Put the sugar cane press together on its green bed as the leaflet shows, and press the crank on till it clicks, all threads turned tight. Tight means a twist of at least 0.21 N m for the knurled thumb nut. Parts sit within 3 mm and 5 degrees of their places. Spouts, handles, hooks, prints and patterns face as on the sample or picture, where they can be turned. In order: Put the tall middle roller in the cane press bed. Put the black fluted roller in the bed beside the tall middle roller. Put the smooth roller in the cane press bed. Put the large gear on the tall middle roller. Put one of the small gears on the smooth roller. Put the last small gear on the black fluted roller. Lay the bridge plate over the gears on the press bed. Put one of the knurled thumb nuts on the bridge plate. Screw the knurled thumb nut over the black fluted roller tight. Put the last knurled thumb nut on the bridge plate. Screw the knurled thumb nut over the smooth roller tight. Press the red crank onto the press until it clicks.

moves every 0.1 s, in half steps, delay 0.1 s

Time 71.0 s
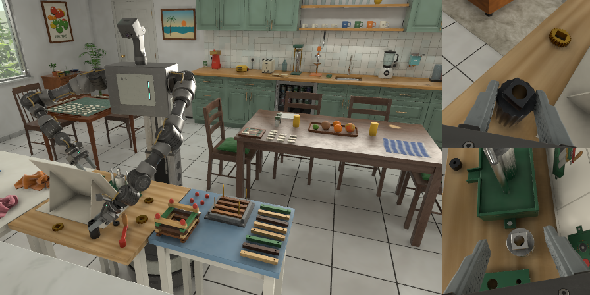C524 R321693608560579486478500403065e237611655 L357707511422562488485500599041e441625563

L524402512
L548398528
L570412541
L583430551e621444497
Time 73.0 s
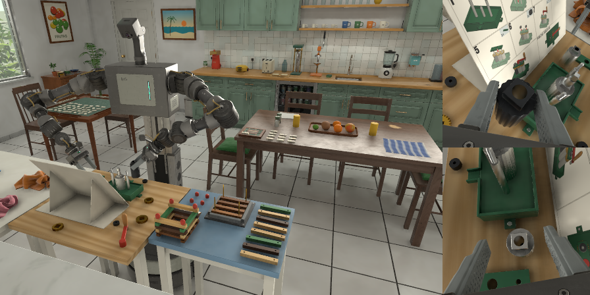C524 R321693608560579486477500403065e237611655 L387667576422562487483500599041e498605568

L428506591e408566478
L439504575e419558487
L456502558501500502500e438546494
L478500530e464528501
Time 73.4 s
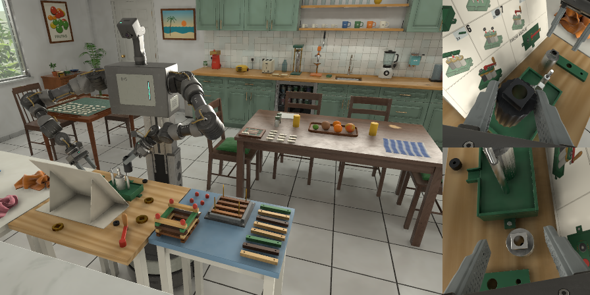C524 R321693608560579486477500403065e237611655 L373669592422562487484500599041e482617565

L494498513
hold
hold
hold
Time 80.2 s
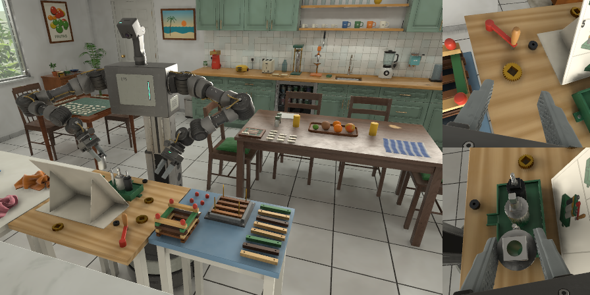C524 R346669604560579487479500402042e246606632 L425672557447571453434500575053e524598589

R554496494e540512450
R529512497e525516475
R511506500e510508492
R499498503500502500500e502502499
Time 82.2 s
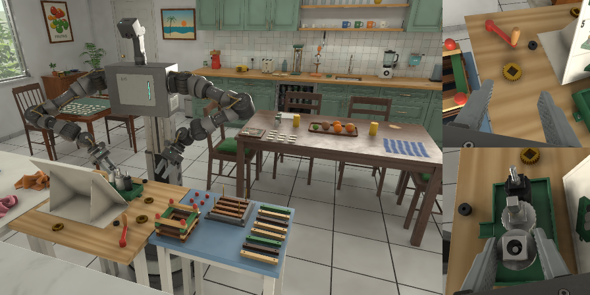C524 R353694603560579487479500402042e254625632 L425672557447571453434501575053e524598589

R500536500e506522510
R500520500e504512505
R500508500e501504502
hold
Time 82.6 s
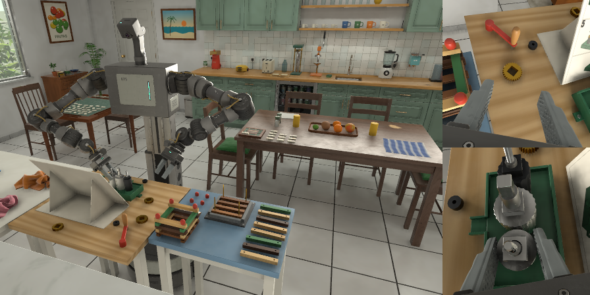C524 R353700603560579487479500402042e255628634 L426672557447571453434500575053e524598589

hold
R500502500500500500512
hold
hold
hold
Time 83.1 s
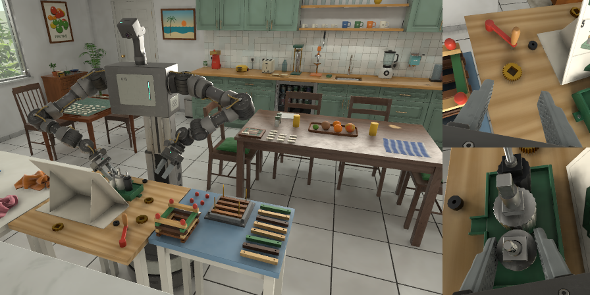C524 R353700603560579487479500402054e255628634 L426672557447571453434500575053e524598589

hold
R500500500
R498492501 L493508494500498500520
R496478501 L483526485501496497500
R489454500500502500500 L470550473505492496500e450524451
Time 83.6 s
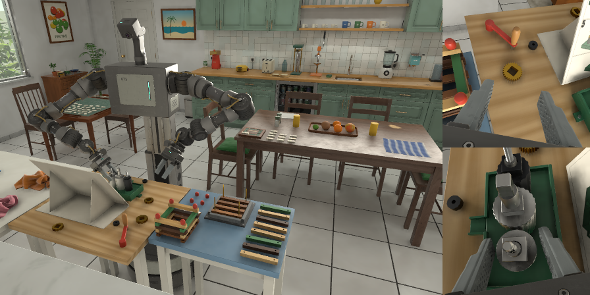C524 R353700603560579487479500402054e254627634 L425673556447571453433500575053e522600587

R479426495500504500500 L457568463506488493500e430534437
R464410486499512498500 L451578457506488493500e419542437
R453408473499520496500 L448582456506486493500e415546443
R442414463500528496500 L448582456507486495500e411546449
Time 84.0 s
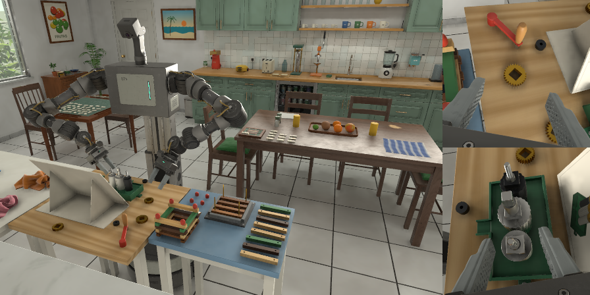C524 R348685602560578483473500404054e248617635 L417687549454574452428500570073e507607575

R439416453500534496500 L449580458507486495500
R435420448499536496500 L455572462507488495500
R434424447499538496500 L464556469505490496500
R434426447498538494500 L477536481503494497500
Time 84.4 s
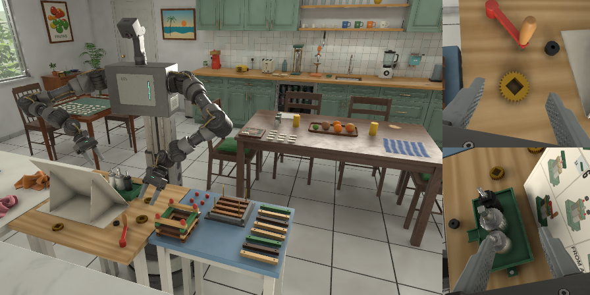C524 R336669593557577469452500412054e240605642 L407702541460578452422499563073e492616569

R434428447496538495500
R434428447497538497500e478446526
R433430445497538497500 L503498501
R433432445497538497500 L502500499
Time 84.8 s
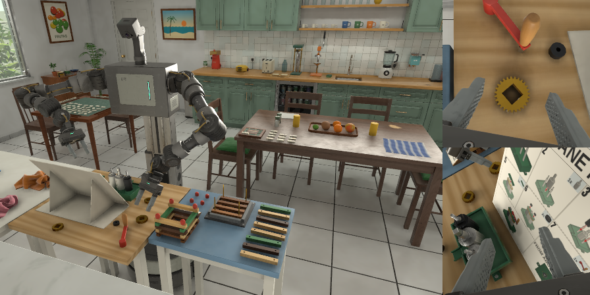C524 R322655582549574454431500428054e236595648 L405705540462579452421500562073e489617568

R431432445497540497500
R429432446497538497500
R429432446495538498500
R436438452496534500500
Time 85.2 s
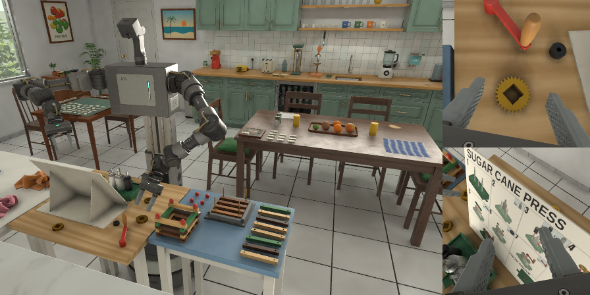C524 R308642571537572441415501448054e234588651 L405705539462579452421500562073e489617568

R451450463497528499500
R468466474497520499500
R484484487
hold
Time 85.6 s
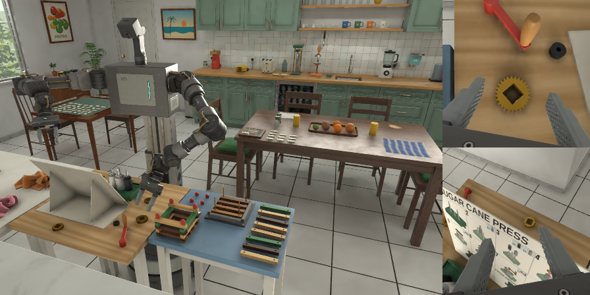C524 R300633565527570434407501463054e234584650 L405705539462579452421500562073e489617568

hold
hold
L492524490
L484548482
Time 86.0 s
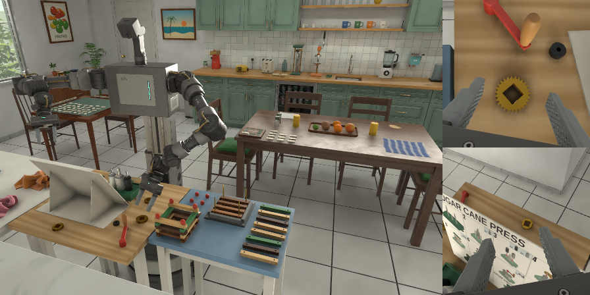C524 R299632564526570434407501464054e234584650 L405705539462579452421500562073e489617568

L483564485
L489562489
L494550496
L500532500
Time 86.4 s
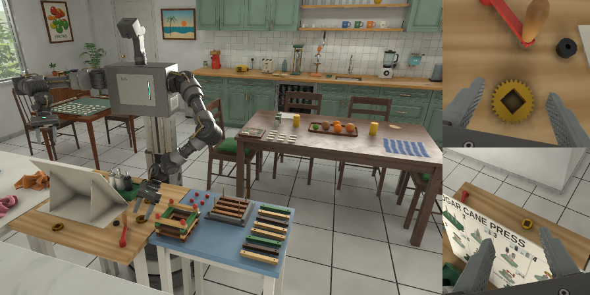C524 R299633564526570434407501464054e234584650 L402717536462579452421500562073e483625569

L500514500
hold
hold
L500498500500500500460
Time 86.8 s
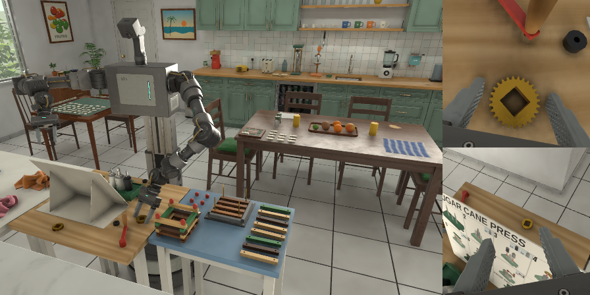C524 R299632564526570434407501464054e234584650 L402720536462579452421500562073e482626570

L500498500500500500460
L500500500500500500460
L500500500500498500460
L500500500500500500490
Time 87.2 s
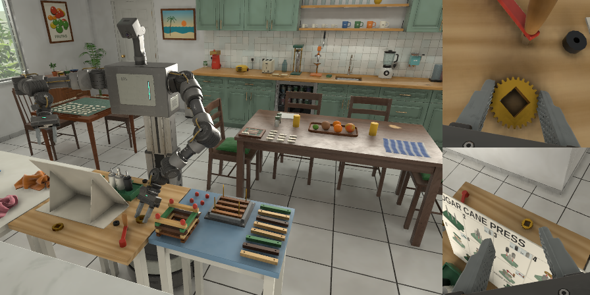C524 R299632564526570434407501464054e234584650 L402720536462579452421500561051e482626570

L500500500500500500490
L500500500500500500490
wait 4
L500484500
L499464503e509474490
